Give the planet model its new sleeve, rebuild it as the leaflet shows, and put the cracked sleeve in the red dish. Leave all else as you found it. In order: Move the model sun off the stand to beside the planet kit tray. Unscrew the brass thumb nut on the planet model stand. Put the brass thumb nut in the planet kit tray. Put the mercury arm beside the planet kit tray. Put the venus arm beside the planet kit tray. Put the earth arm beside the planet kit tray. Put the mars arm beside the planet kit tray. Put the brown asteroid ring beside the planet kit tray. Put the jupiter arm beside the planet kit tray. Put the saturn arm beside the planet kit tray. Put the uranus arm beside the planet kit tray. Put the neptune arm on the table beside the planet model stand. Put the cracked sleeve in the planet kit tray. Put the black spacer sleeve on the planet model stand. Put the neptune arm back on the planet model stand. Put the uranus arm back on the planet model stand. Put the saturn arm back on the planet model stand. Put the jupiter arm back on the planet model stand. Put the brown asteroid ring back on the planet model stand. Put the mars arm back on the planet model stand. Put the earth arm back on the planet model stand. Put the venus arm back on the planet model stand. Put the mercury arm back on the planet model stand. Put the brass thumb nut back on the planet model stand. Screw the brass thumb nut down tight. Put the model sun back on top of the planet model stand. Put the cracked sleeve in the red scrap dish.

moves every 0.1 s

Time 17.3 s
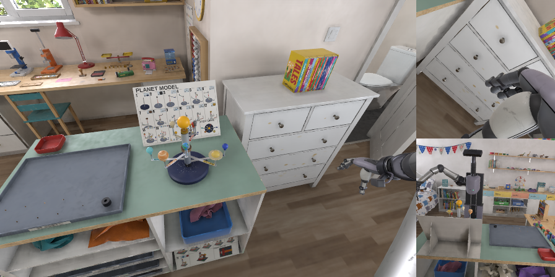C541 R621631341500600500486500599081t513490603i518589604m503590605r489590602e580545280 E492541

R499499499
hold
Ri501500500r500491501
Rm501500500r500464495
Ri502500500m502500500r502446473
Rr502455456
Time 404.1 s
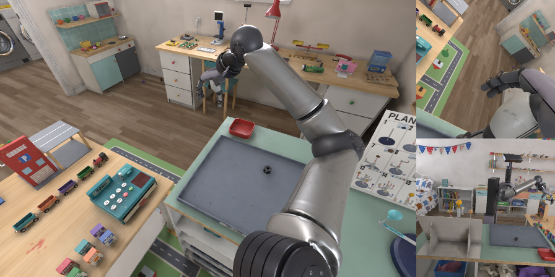C545 R492580366500600500423500564064t512501604i520577606m505577605r492534555e560575315 E450545

E437506
hold
hold
hold
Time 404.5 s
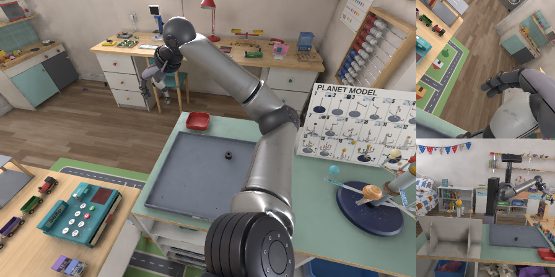C546 R463580361500600500411500546064t512501604i520577606m505577605r492534555e540575326 E438546

hold
hold
hold
R508509501498498501500t500504500i500499500m500498500
R520519502497497502500t500512500i500490500m500489500
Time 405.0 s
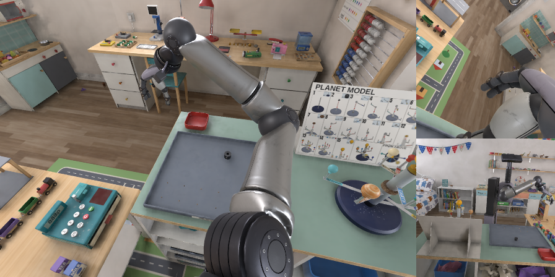C546 R464581361500600499411500545061t512502604i520577606m505576605r492534555e540575326 E438546

R535532505494495502500i500489500
R545540506493493503500t500506500i500490500m500495500
R551546507492492503500t500504500m500496500
R553548507491492504500t500504500i500499500
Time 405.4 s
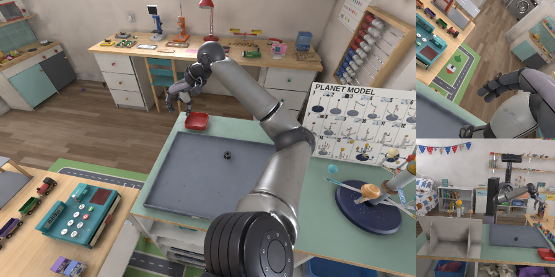C546 R480595363496599490407500537042t512512604i520566606m505567605r492534555e551586320 E438546

R554548507491492503500t501516498i499494499m500491498r500500498
R554548507491491503500t500504500i500497500m500498500r499500500
R553548507491491502500t500498500i500501500m500501500r500500501
R553549507490492502500i501503500
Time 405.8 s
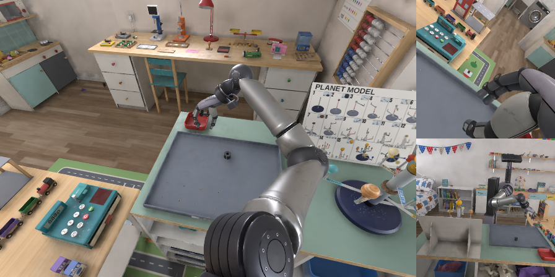C546 R500613365494597478404500527034t513517604i520564605m505564605r492534555e559595312 E438546

R553548507491492502500
R553549507491492502500
R550549507491492501500
R543549506492493501500e492503506
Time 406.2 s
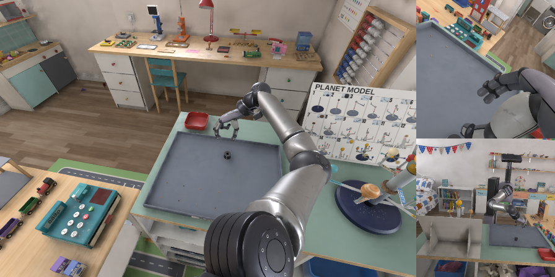C546 R519630368494594466402500517039t512514604i520565605m505565605r492534556e561598309 E438546

R529545504495495500500
R516539501
R506525499
hold
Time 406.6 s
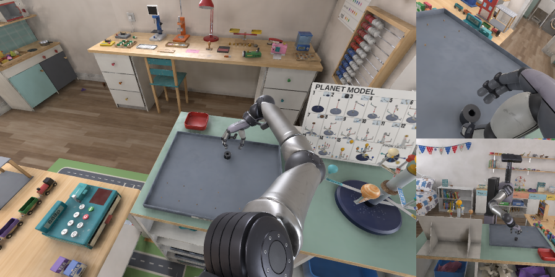C546 R525643368495593463401500514039t512514604i520565605m505565605r492534556e559599310 E438546

hold
hold
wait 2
R497500499
R496500499
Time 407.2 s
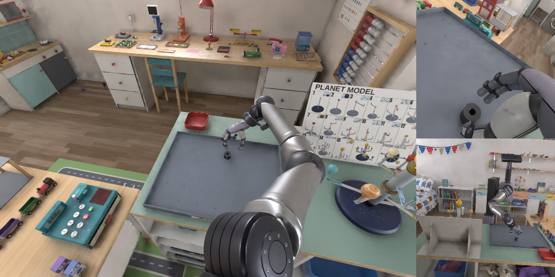C546 R525643369495593463401500514039t512514604i520565605m505565605r492534556e559599310 E438546

hold
hold
hold
R493509499500499500500
R488518500
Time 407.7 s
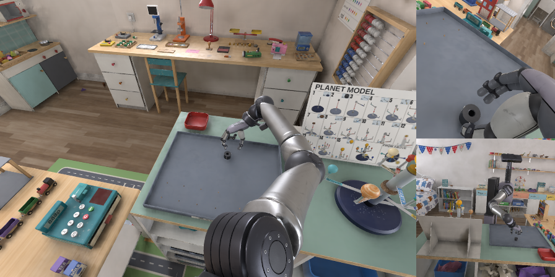C546 R524644369495593463401500514039t512514604i520565605m505565605r492534556e558600311 E438546

R486523500
R488523500
R492522499
R496519499
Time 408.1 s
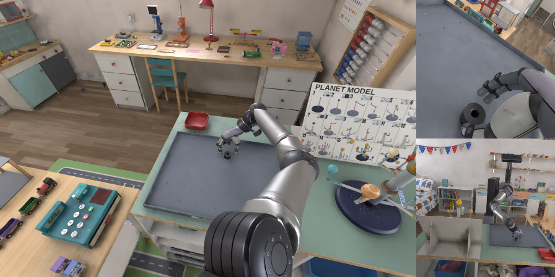C546 R521652369495593463401500513039t512514604i520565605m505565605r492534556e556601312 E438546

R498513498
hold
hold
hold
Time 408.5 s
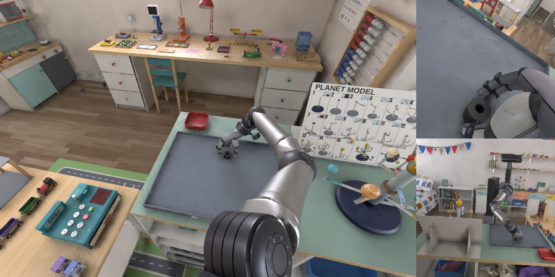C546 R520656369495593463401500513039t512514604i520565605m505565605r492534556e555602313 E438546

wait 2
Rt500505500i500495500m500495500
hold
Rt500505500m500495500
Rt500504500i500495500m500495500
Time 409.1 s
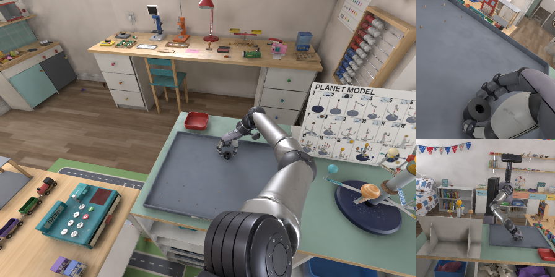C546 R520656369495593463401500513029t513518604i520561605m505560605r492534556e555602312 E438546

Rt500504500i500495500m500495500
Rm500495500
Rt500498500i500495500m500501500
Rt500503499i499499499m500498499
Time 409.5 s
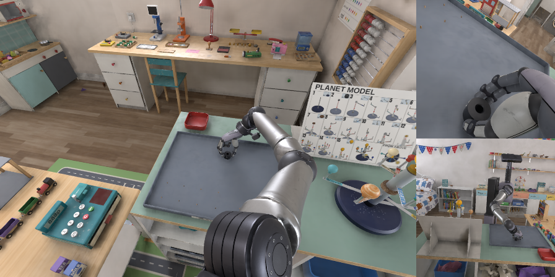C546 R520656369495593463401500513026t512518604i520556605m505558606r492534556e555602312 E438546

Rt501512497i499495499m500494498r500500498
Rt502522494i499493497m500490496
R498492499t501517496i499494498m500492497r500500497e499501501
R498478499t501515496i499493498e502497501
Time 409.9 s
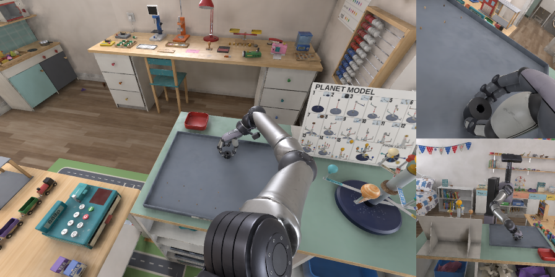C546 R520654369495593463401500513023t513521604i520556605m506557605r492534553e555602312 E438546

R497461501499502500500r500500498e504492500
R496449504499505499500r500500498e504489500
R490452513500514499500r500500498
R484467524500525500500t501516496m499492497r500500498
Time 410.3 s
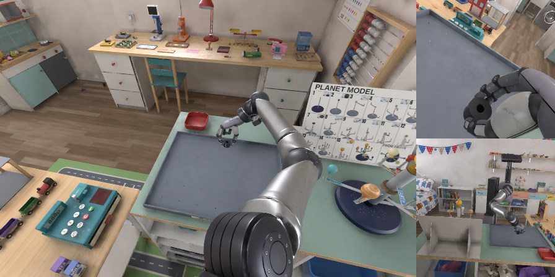C546 R518638372492593464403501524023t513521604i520556605m506557605r492534551e557599312 E438546

R478483534500535500500t501515496r500500498
R475493539500539500500t501516496r500500498
R474498540500541500500t501518495i499492498m500490497r500500498
R474500540501541500500t501520494i499491498r500501498
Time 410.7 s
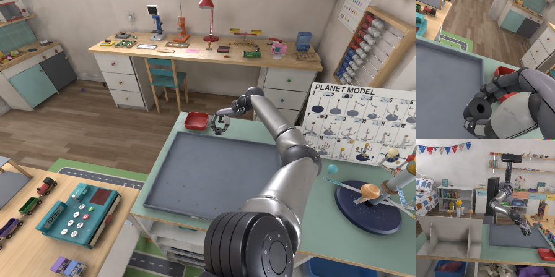C546 R510635386476593471425501566023t513521604i520556605m505557605r492534549e557597313 E438546

R474501540501542500500t501521493i499490497m500489496e495496506
R474501540501542500500
R473500540501542500500r500501499
R473500539501542500500
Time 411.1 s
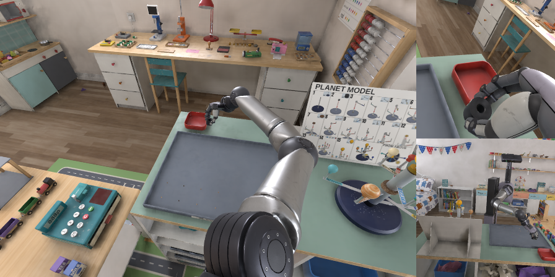C546 R500635402465593487468501595022t512522604i521555605m505557605r492535547e554593316 E438546

R472500539501542500500
R472501539501542499500
R471501539501541499500
R473501538501540499500
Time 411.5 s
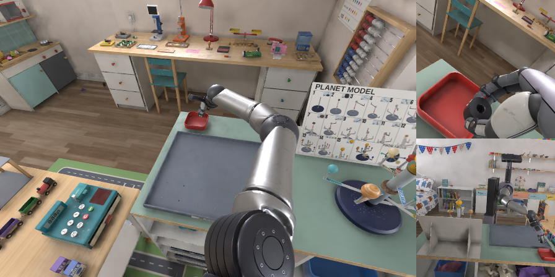C546 R491635416463593505518502598022t512522604i521555605m505557605r492536547e542582325 E438546

R477506532502534499500
R483517522502524499500
R490520512502514499500
R496514504
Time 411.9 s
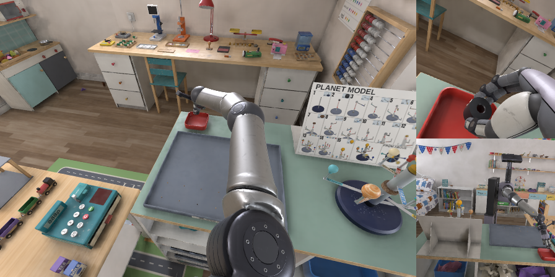C546 R486640425467593516545500589022t512522604i521555605m505557605r492536547e522577331 E438546

hold
R499501498
hold
hold
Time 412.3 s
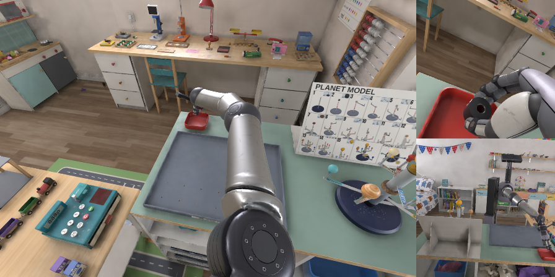C546 R486641425467593517545500589022t512522604i521555605m505557605r492536547e520577331 E438546

R499511498t503521493m499488495
R499521498
R499528498
R499528497
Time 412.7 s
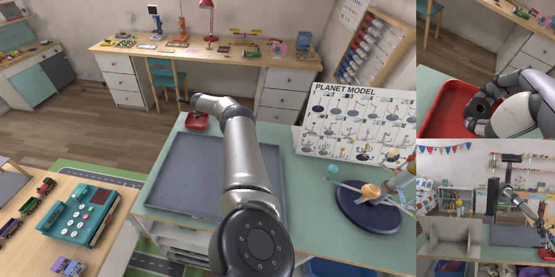C546 R486648425467593517545500589022t513522604i521555605m504557605r492536547e517580331 E438546

R499524497
R500519497500500500500
R499514497
R499511497
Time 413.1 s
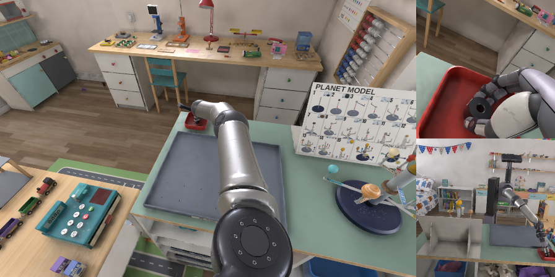C546 R486655425467593517545500589022t513522604i521555605m504557605r492536547e513584331 E438546

hold
hold
R499501497
hold
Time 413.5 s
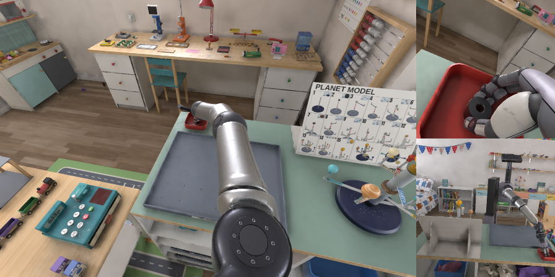C546 R486656425467593517545500589022t513522604i521556605m504557605r492536547e512585331 E438546

hold
Rt501516495i498493498m500492497
R499500498t500505499i499497499m500497499
Rt500499500i500501500m500501500
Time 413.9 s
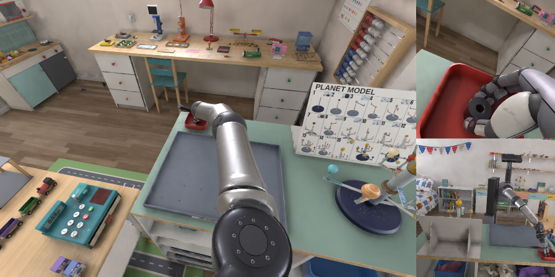C546 R486656425467593517545500589023t513520604i520556605m504557605r492536547e512585331 E438546

Rt500498500i501502500m500502500
Rt500497500i501504500m500503500
Rt500497500i500504500m500504500
Rt500494500i500507500m500507500r500499504
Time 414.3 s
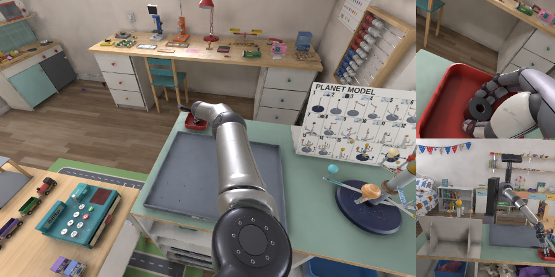C546 R486656425467593517545500589030t513517604i521560605m504560605r492536547e512585331 E438546

R499499497i499506500m501507500r500498505
Rm501507500r500498506
Rt500499500m501502500r500499505
R499498497m500499500
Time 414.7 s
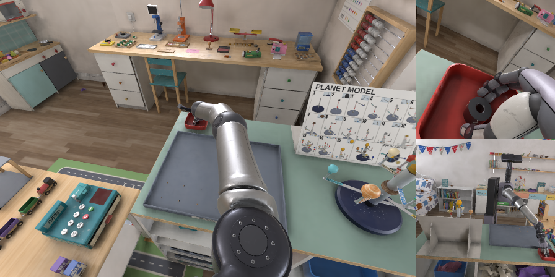C546 R486656425467593517545500589040t513513604i520565605m505567605r492533554e512585331 E438546

R499486497
R499472497r500500501
R499459497
R499453495
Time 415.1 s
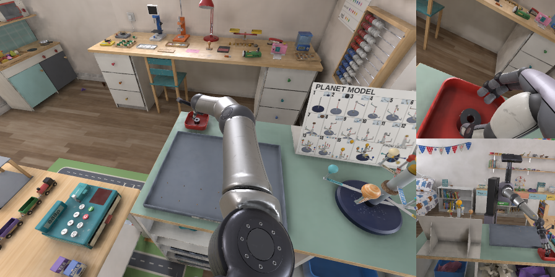C546 R486646425467593517545500589039t513513604i520565605m505565605r492533555e517579331 E438546

R500452489
R501455480
R502463468499500500500
R502470458
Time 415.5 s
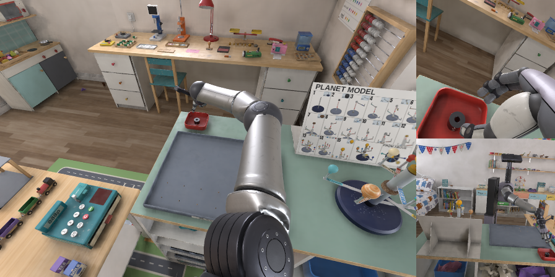C546 R487630417467593517546500589039t513513604i520565605m505565605r492533555e531575329 E438546

R502477451e552538480
R503480449e543540478
R505483452e534535478
R505485458
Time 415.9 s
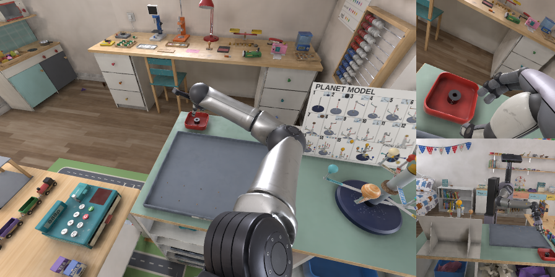C546 R488623400467593517546500589039t513513604i520565605m505565605r492533555e547588322 E438546

R502491473500500500500
R500497487
hold
hold
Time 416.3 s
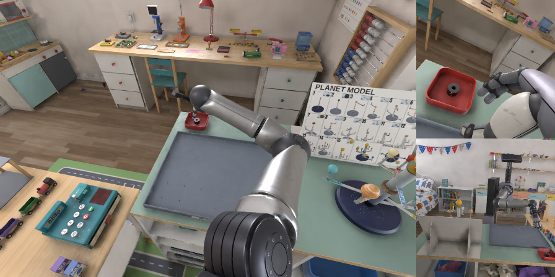C546 R489621395467593517546500589039t513513604i520565605m505565605r492533555e551592319 E438546

hold
hold
hold
hold
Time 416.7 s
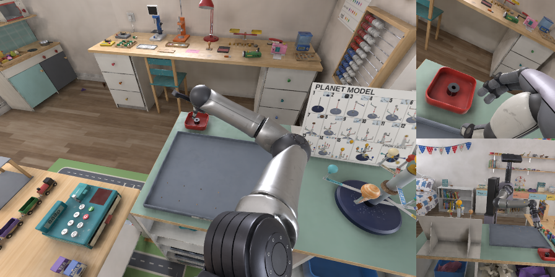C546 R489621395467593517545500589039t513513604i520565605m505565605r492533555e550592319 E438546

R498501500
hold
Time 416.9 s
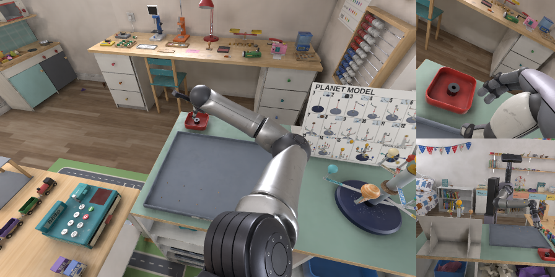C546 R489621395467593517545500589039t513513604i520565605m505565605r492533555e550592319 E438546

hold
hold
hold
hold
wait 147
done
